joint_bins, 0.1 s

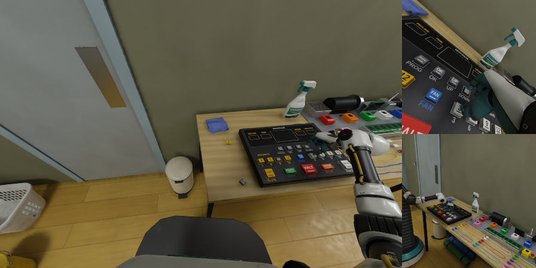R joints 23 48 72 61 -61 -25, 516 -545 78, 9 0 -100, 98 16 8, 24, tips 14 20 124, 15 75 126, 7 44 74, -10 41 65, -21 39 60. Torso joints 399. Base. Camera 69 4 650, 67 4 -74, 5 -100 0

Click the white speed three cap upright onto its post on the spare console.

129 128 127 128 128 128 68 128 128 128 128 128 128 128 128 128 128 128 128 128 128 128 128 128 128 128
